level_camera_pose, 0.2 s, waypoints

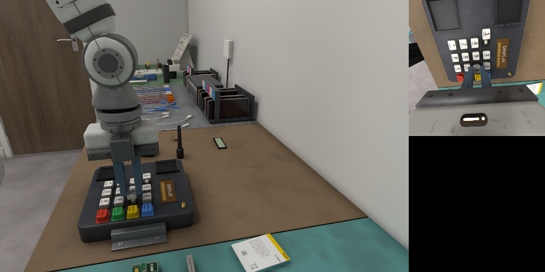R -133 271 389, 1 100 0, 98 -1 21, 15. Base. Camera 339, 0 40 92, 100 0 0
R467568347501600500598499521015 B500500500

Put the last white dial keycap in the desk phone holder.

R467569347501600500598499521010
